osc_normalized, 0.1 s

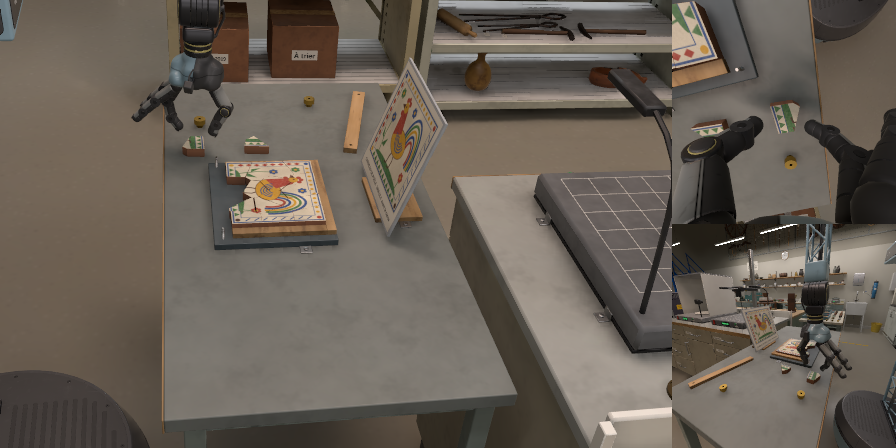R 451 407 76, -5 1 -100, -95 32 5, 56, tips 0 -41 176, 30 125 156, 0 39 178, -30 125 157. Base. Camera 351 -1277 1013, 21 79 -58, 98 -21 7

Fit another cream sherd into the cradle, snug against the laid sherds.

[-0.004, 0.020, -0.030, -0.002, -0.004, 0.056, 0.26, 0.000, 0.000, 0.000, 0.000, 0.000, 0.000, 0.000, 0.000, 0.000, 0.000, 0.000, 0.000, 0.000, 0.000, 0.000]
